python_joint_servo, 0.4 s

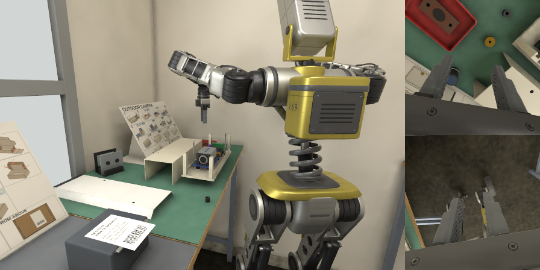R joints 102 47 -82 109 -76 103 77, 400 -179 272, 0 0 -100, -21 -98 0, 28. L joints 114 40 -126 78 -67 75 -57, 525 281 178, 0 -1 -100, -100 -8 0, 52. Torso joints 461. Base. Camera -635 389 368, 97 -9 -23, -8 -100 2
right.servo_j([1.777, 0.812, -1.429, 1.905, -1.333, 1.794, 1.339])
right.gripper.move(0.028)
left.servo_j([1.991, 0.705, -2.197, 1.361, -1.167, 1.316, -0.989])
left.gripper.move(0.052)
torso.move(0.461)
base.move(0.000, 0.000, 0.000)

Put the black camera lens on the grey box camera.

left.servo_j([1.829, 0.809, -2.139, 1.167, -1.244, 1.299, -1.186])
